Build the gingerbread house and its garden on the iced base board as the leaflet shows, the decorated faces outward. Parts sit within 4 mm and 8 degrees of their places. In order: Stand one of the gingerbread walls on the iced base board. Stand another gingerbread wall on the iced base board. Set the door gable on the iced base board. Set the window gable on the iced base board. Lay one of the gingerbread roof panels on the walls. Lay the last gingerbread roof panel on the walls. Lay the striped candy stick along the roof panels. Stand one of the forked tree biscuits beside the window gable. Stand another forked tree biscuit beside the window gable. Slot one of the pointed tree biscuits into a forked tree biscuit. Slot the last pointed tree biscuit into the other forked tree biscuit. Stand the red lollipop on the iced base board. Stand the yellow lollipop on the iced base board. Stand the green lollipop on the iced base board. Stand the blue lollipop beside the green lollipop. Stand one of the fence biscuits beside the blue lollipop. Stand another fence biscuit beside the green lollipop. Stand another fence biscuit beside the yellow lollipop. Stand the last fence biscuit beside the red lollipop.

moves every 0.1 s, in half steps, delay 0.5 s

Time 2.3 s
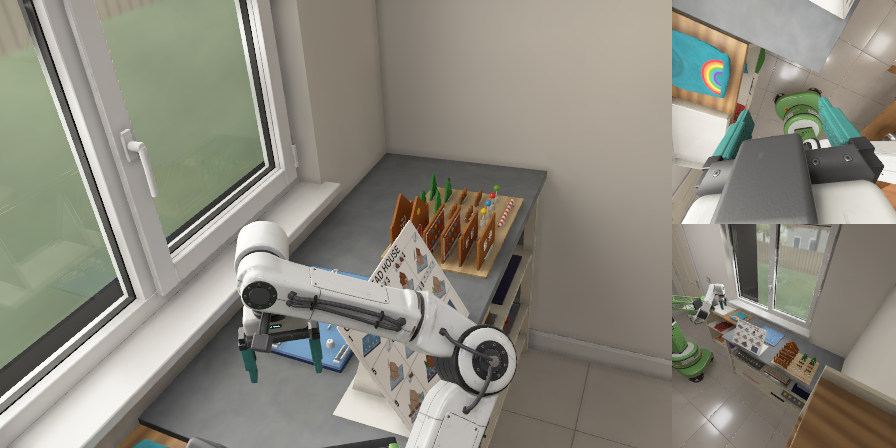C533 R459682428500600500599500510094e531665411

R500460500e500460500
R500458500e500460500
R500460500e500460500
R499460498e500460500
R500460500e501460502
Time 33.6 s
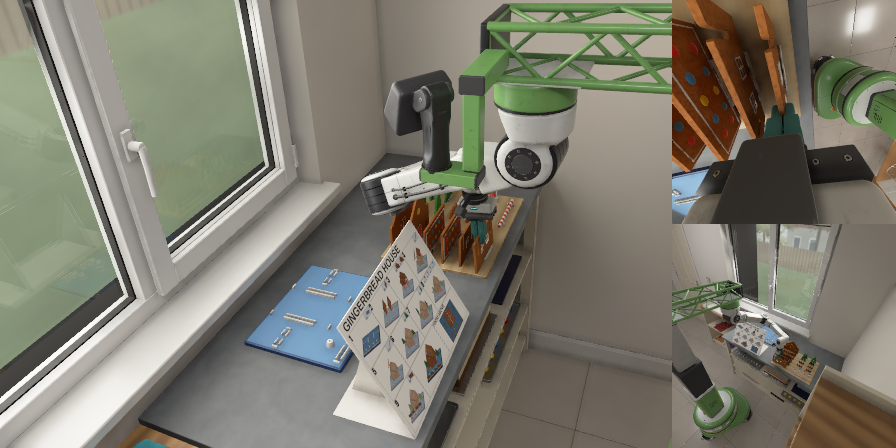C533 R575750608510599496589490455006e509675556

R500426500e486458511
R496410500
R482402496499494502500
R467408491499486502500
R445430485500476500500e462462463
R427454481500470500500e457470445
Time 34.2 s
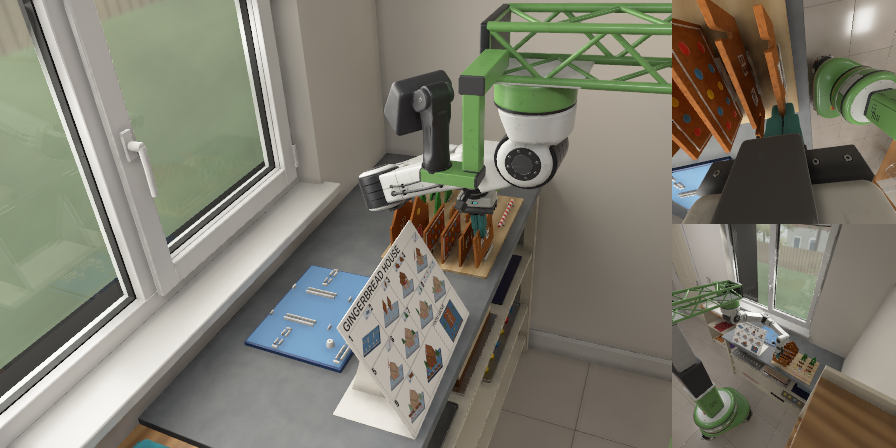C533 R575741608510599496589490455006e507670558

R416476481499466502500
R412492481499464502500
R410500480501462503500
R411500478501462503500
R411498478498464504500e476490434
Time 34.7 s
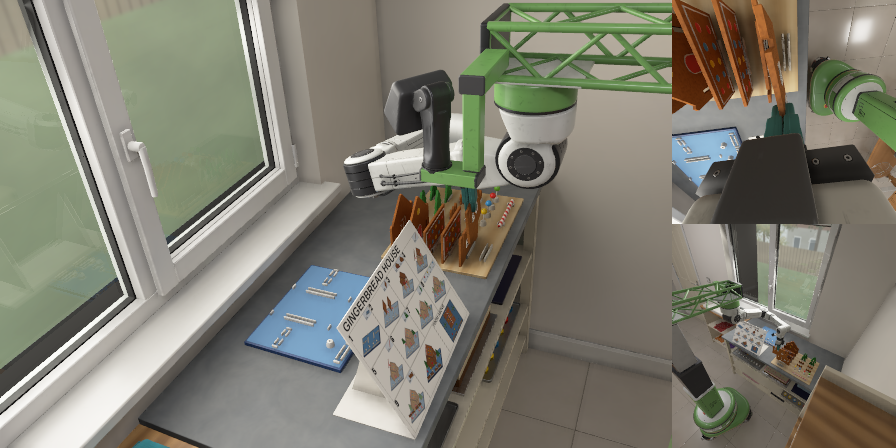C533 R565721606509600498594491467006e500661554

R411500478498464504500e479490435
R411500478500462504500e483492437
R411500478501462503500e488498439
R410498480499464502500e490494445
R410500480499464502500e493496448
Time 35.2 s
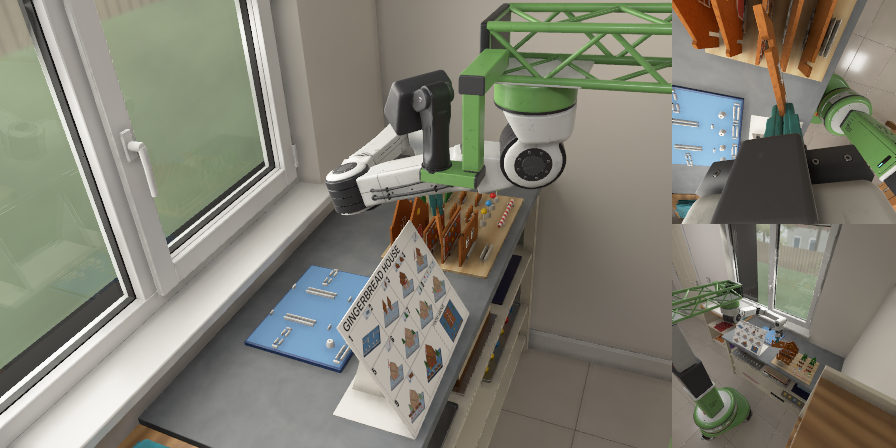C533 R542720601508600501600492500006e491659534

R411500478498464504500e494492455
R411498478498462504500
R411498478498462504500
R411500478499464502500
R411500478499464502500
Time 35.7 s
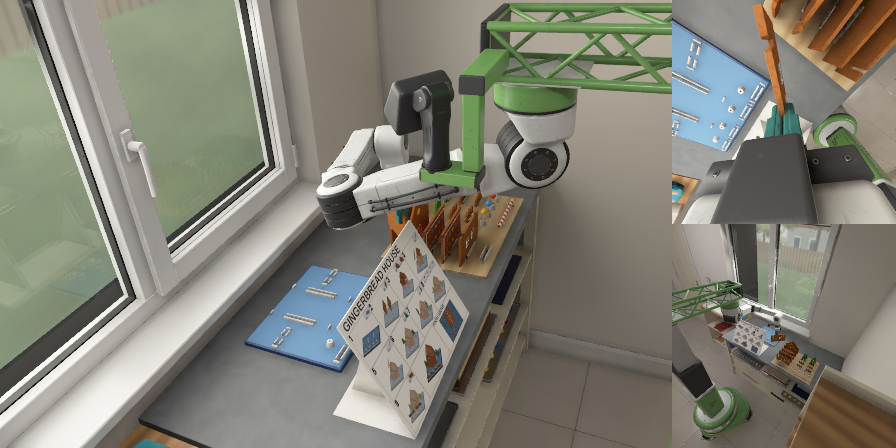C533 R517720595505600502594494534006e487657518

R411502478498462504500e498492475
R411516478498462504500e500498482
R413534479498464504500e503510488
R421558481499468502500e507524494
R435574483499474502500
